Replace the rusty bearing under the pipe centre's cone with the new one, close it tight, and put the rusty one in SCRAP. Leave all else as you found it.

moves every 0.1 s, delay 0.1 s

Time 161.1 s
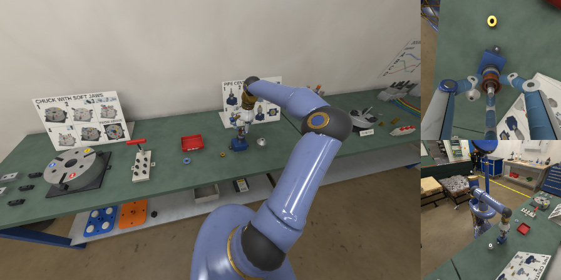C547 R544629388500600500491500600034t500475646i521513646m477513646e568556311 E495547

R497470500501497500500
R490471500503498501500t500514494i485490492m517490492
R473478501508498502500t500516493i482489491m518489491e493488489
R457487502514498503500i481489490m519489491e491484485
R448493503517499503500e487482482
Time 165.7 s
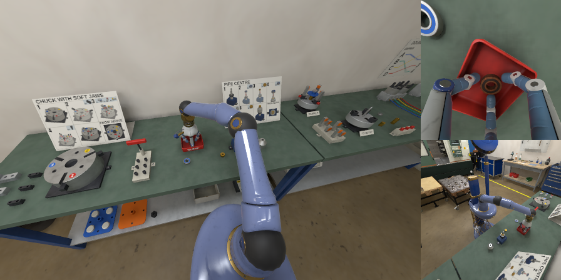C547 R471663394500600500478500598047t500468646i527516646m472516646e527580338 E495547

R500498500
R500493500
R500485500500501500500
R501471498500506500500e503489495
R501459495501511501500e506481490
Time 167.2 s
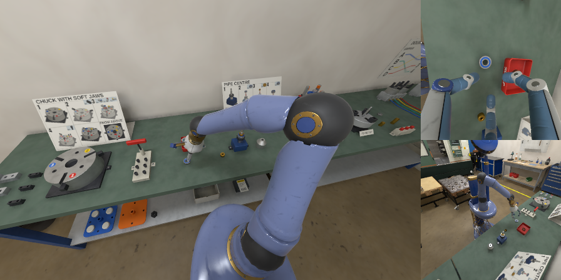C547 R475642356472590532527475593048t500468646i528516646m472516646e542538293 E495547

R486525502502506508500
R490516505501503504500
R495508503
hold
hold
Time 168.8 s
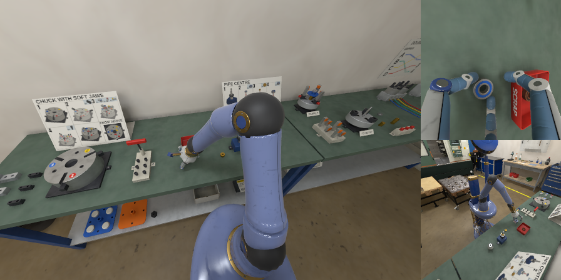C547 R466662362467588536534476591054t500466646i531518646m470518646e523544304 E495547

hold
Rt500498501
Rt500506500m509495500
Rt500510500m509495502
Rt500513500
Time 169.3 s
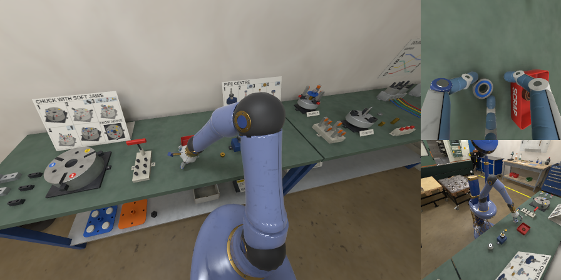C547 R466662363467588535534476591050t500468647i531518646m473516647e524544305 E495547

Rt500511500
R500500500
Rt500505497m503494500
Rt500500496
Rt500497494
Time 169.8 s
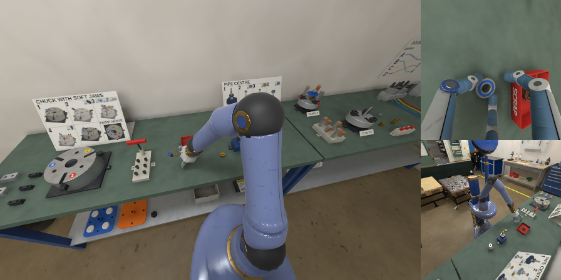C547 R466662362467588536534476591046t500474647i531518646m476519650e524544304 E495547

Rt500495494
Rt500494496
Rt500500505
Rt500507506
Rt500507505
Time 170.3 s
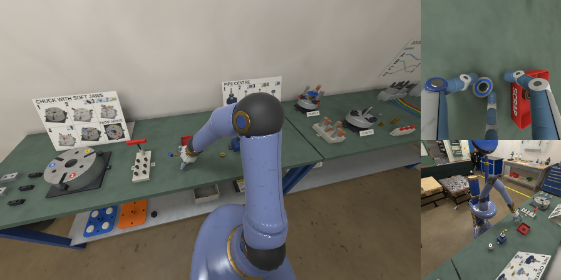C547 R466662363467588536534476591047t500466645i531518646m478515650e524544304 E495547

Rt500506502m507494497
Rt500507500m515488495
Rt500508498
Rt500509495
Rt500510493
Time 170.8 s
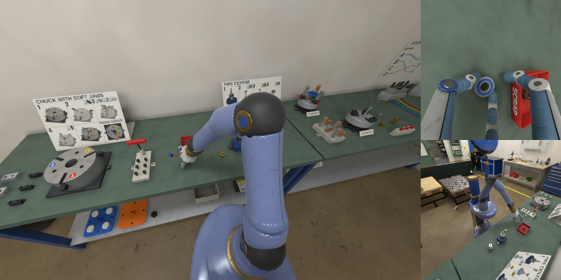C547 R466662362467588535534476591044t500470649i531518646m482517650e524544305 E495547

Rt500509492
Rt500512491
Rt500513493
Rt500515496
Rt500515500
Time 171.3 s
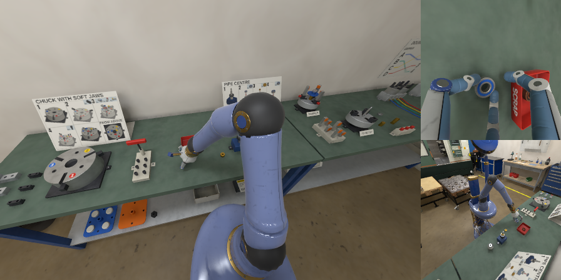C547 R466662362467588535534476591043t500472643i531518646m483518650e524544304 E495547

hold
hold
hold
R500492500500502500500
R501483500500503501500
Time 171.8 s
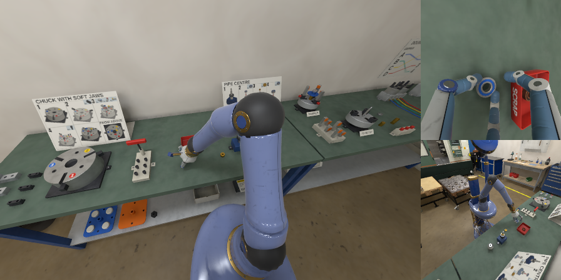C547 R466662362468588536534476591043t500473647i531518646m483520651e524543304 E495547

R503468500499505501500
R507458502499507501500
R516453506499507501500
R524456509499507500500e528490477
R533460513499507500500e525491476
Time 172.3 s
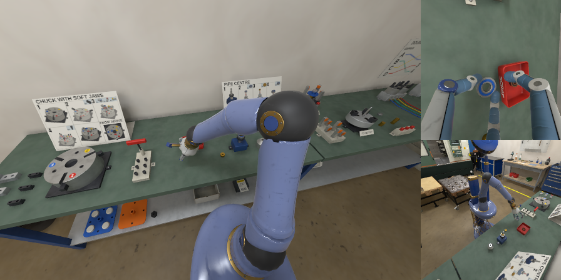C547 R471642364470587538544477587043t500473647i531518646m482520651e538538294 E495547

R539464514500508500500e521493476
R541466515500508500500e516494477
R542467516500508500500
R543469516500507500500
R545473517500507499500
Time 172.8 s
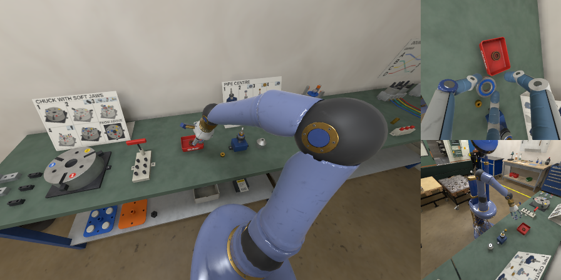C547 R493622372476587542557477579043t500473647i531518646m482520651e546535281 E495547

R547478518500508499500e511500491
R548483518500508499500
R551488518500508499500
R551492518500508499500
R551495519500508499500
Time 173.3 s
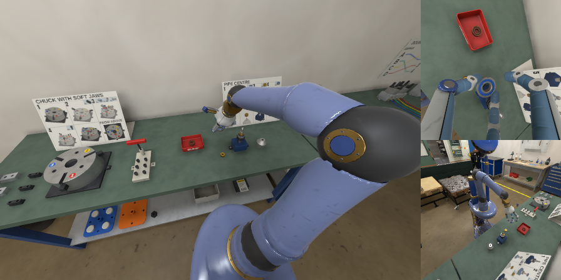C547 R517614381482588545566477571043t500473647i531518646m482520651e552535279 E495547

R550496519500508499500
R548499518501508499500e518507508
R544503516501507499500
R529510510501506499500
R512513505501505499500
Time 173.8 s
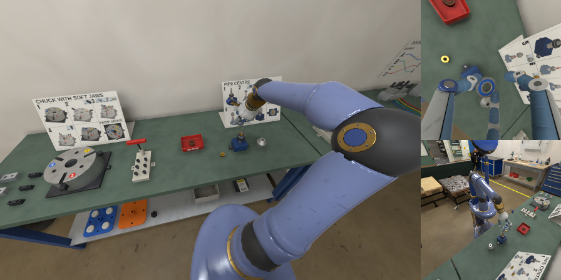C547 R542614390489588547575476562043t500474647i531518646m482520651e561539283 E495547

R502509501
R500503500500501500500
hold
hold
hold
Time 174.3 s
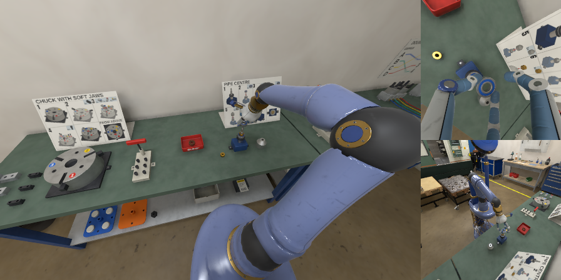C547 R543618391491588547577476559043t500474647i531518646m482520651e561539284 E495547

hold
R500502498
R500504497
R500505497499500501500
R500505497
R500506498
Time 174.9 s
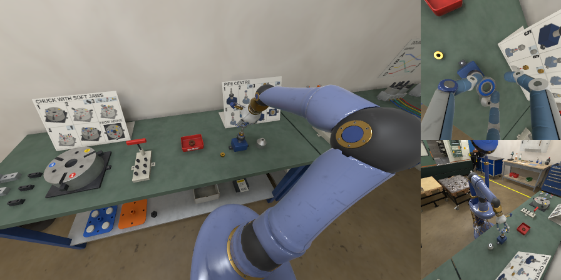C547 R543620390490588547577477560043t500474647i531518646m482520651e561539284 E495547

R500507499
R500510500
R500512500
R500513500
R500513500
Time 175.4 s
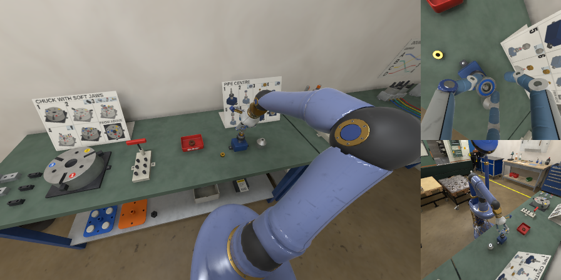C547 R543625390490588547577477560043t500474647i531518646m482520651e562540286 E495547

R500513500
R500513500
R500511500
R500508500
R501504500
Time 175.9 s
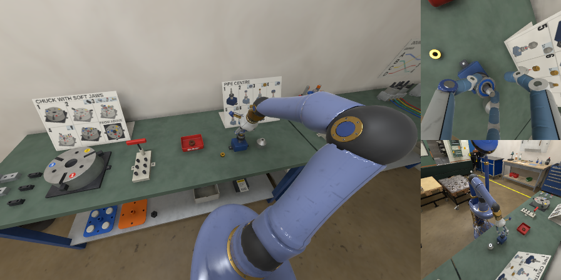C547 R543632390490588547577477560043t500473647i531518646m482520651e562541288 E495547

hold
hold
R500500501t500510497m508488496
Rt500503499m503496499
Rt500499500m499500500
Rt500499500i501501500m499501500
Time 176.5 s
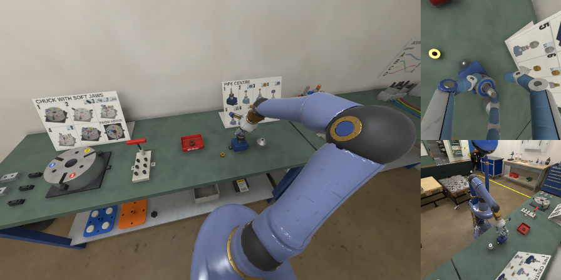C547 R543632390490588547577477560045t500472648i531518646m481521651e562541288 E495547

Rt500499500i502501500m498501500
Rt500498499i503502500m498501499
Rt500495499i506503500m495501498
Rt500490499i510506500m488501497
Rt500487499i514508500m482503497
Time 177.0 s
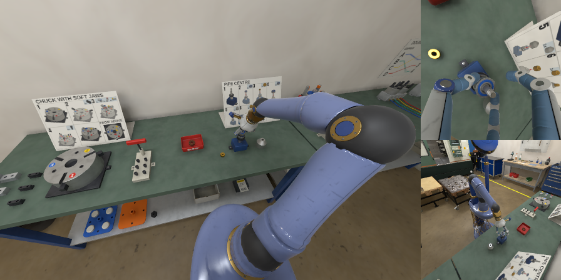C547 R543632390490588547577477560056t500466647i536521646m476522649e562541288 E495547

Rt500489500m484502498
Rt500494500i506503500m490501499
Ri501500500m496499499
Ri498498500
Ri496498500
Ri495498500
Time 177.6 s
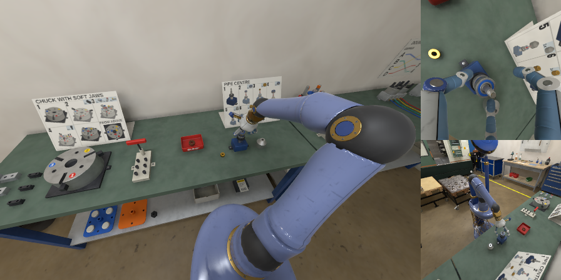C547 R543632390490588547577477560078t500456647i545525646m461522646e562541288 E495547

Ri495498500
Ri496498500
Ri497498500
R500499500499499500500
R500496500497497498500
R500492500494495496500
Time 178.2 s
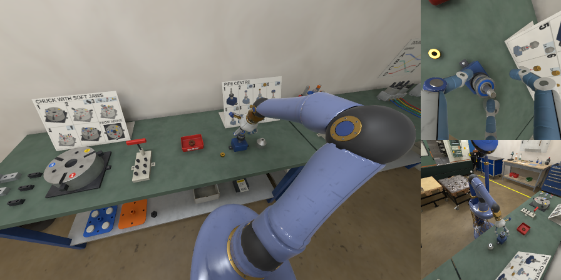C547 R543632390490588546576478561074t500456647i539523646m461522646e563541289 E495547

R499488501490493494500
R500485502487491493500
R500484502486491493500e506512522
R500483502485491494500e505514525
R500483502485490494500e502515528
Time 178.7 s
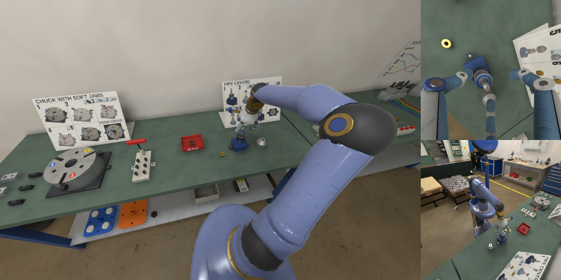C547 R543625390495597526564484575074t500456647i539523646m461522646e565546298 E495547

R501484502485489495500e499515528
R508485501486488495500e499516528
R516488501488487496500
R529493501492484497500
R539498501496482499500
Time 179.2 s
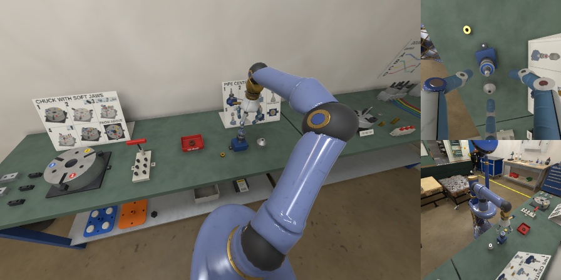C547 R548617390499600502544499590074t500456647i539523646m461522646e566553309 E495547

R545501501499482499500
R545503501500482499500
R542511501500482499500e521512499
R539519501500482500500e522515499
R529529501500482500500e519514500
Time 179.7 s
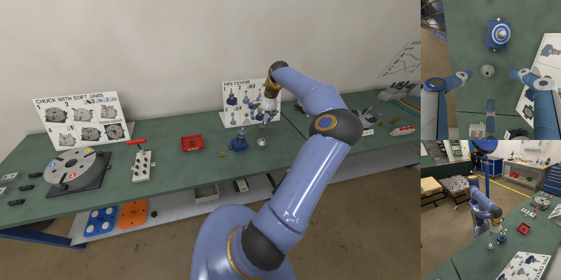C547 R571620390500600500512500599074t500456647i539523646m461522646e576559309 E495547

R519535500500482499500e517514501
R510537500500482499500
R504535500500483499500
R500526500500489500500
R499516500
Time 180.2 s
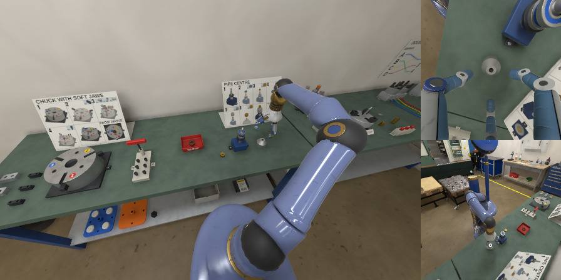C547 R578638390500600499480501598074t500456647i539523646m461522646e583566310 E495547

R500507500501499500500
hold
hold
R500507500
R500515500
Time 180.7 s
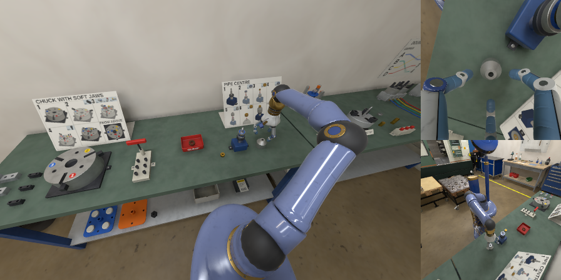C547 R578641390500600500478500598074t500456647i539523646m461522646e584567310 E495547

R500524501
R500529500
R500531501e507513505
R500529500e507513505
R500522500
